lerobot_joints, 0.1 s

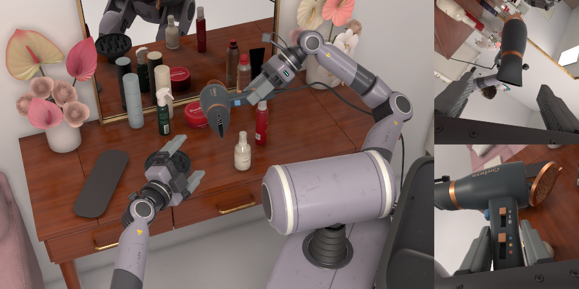R joints 39 98 -4 97 -43 78 -12, 391 -405 267, 54 63 -57, 55 -77 -33, 42. L joints 97 22 -81 90 -19 27 55, 432 -122 274, -7 -100 -2, 44 -5 90, 94. Torso joints 150. Camera -62 767 1242, 31 -67 -68, -91 -41 -1
{"right_j1.pos": 38.6, "right_j2.pos": 98.2, "right_j3.pos": -4.4, "right_j4.pos": 96.7, "right_j5.pos": -43.3, "right_j6.pos": 78.3, "right_j7.pos": -11.7, "right_grip.pos": 45, "left_j1.pos": 97.0, "left_j2.pos": 21.7, "left_j3.pos": -80.7, "left_j4.pos": 90.3, "left_j5.pos": -19.4, "left_j6.pos": 27.4, "left_j7.pos": 54.8, "left_grip.pos": 100, "t1.pos": 149.8}

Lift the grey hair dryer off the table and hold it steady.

{"right_j1.pos": 46.3, "right_j2.pos": 101.0, "right_j3.pos": -21.4, "right_j4.pos": 101.6, "right_j5.pos": -39.1, "right_j6.pos": 69.3, "right_j7.pos": -17.7, "right_grip.pos": 35, "left_j1.pos": 102.9, "left_j2.pos": 18.5, "left_j3.pos": -84.4, "left_j4.pos": 86.2, "left_j5.pos": -23.6, "left_j6.pos": 31.6, "left_j7.pos": 53.4, "left_grip.pos": 100, "t1.pos": 151.1}
